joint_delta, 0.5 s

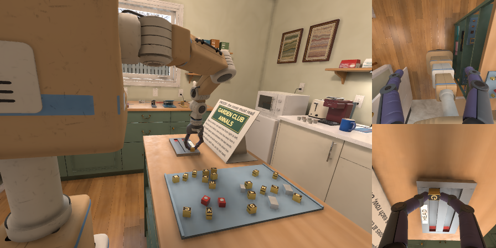R joints 80 66 -115 78 -46 0 15, 386 -530 37, 18 0 -98, 1 100 0, 18, tips 0 -17 145, 0 17 146. L joints 128 1 -112 82 -74 40 -101, 400 89 341, 0 0 -100, 0 -100 0, 126, tips 0 75 146, 0 -74 147. Torso joints 633. Base. Camera -433 -235 416, 92 -28 -27, -28 -96 6

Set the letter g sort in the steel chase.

R494503500504507496501485t500513495i500481492 B500500500
